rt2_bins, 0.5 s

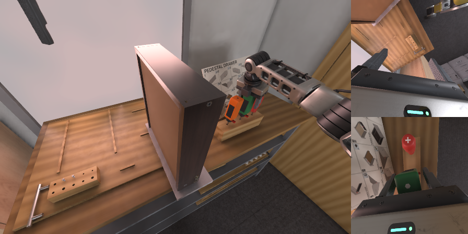R 607 -401 176, 18 -30 -94, -87 -50 -1, 68. L 360 220 490, 2 3 -100, -88 48 0, 110. Base. Camera 124 -8 539, 75 -8 -66, -10 -99 0

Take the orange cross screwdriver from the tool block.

0 128 128 138 128 128 128 98 128 128 128 128 128 128 0 128 128 128
